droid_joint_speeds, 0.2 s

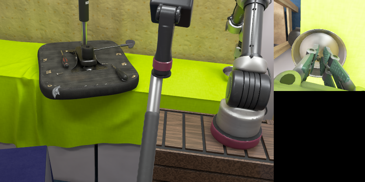R joints 4 44 97 -1 36 6, 863 -188 58, 5 -1 -100, 16 99 0, 14. Camera -688 214 830, 84 7 -53, 12 -99 6

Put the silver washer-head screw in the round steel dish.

[0.00, 0.05, -0.02, 0.00, -0.03, 0.00, 1.00]
